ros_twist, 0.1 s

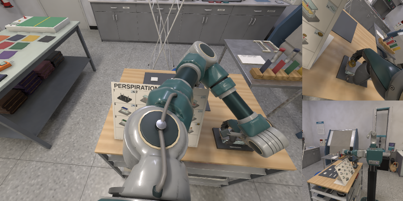R -274 -359 80, -1 0 -100, -14 -99 1, 57, tips 15 12 124, 24 83 126, 6 84 126, -10 40 66, -22 39 60. Base. Head -86 50. Camera 53 -83 639, 5 -64 -77, -100 -7 0

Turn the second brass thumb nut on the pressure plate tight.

twist: {linear: {x: -0.040, y: 0.009, z: -0.003}, angular: {x: 0.00, y: 0.00, z: 0.00}}
gripper: {position: 0.054}
thumb: {thumb_x: 0.000, thumb_y: 0.000, thumb_z: 0.000}
index: {index_x: 0.000, index_y: 0.000, index_z: 0.000}
middle: {middle_x: -0.001, middle_y: -0.011, middle_z: -0.004}
ring: {ring_x: 0.000, ring_y: 0.000, ring_z: 0.000}
little: {little_x: 0.000, little_y: 0.000, little_z: 0.000}
cmd_vel: {linear: {x: 0.000, y: 0.000}, angular: {z: 0.00}}
head: {pan: 0.00, tilt: 0.00}
